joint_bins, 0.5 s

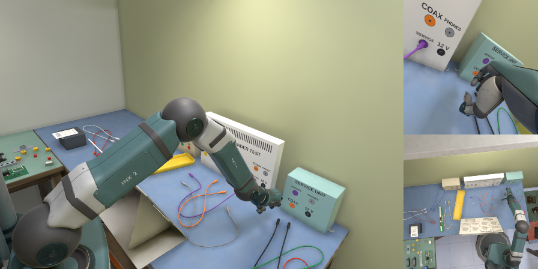R joints -9 52 94 -17 13, 729 131 61, 22 17 -96, 98 -2 22, 13, tips 17 27 106, 17 67 108, 6 43 74. Torso joints 623. Base. Camera 157 -439 720, 39 81 -43, 91 -41 5

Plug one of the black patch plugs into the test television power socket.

137 132 134 112 193 33 128 128 128 128 128 128 128 128 128 128 128 128 128
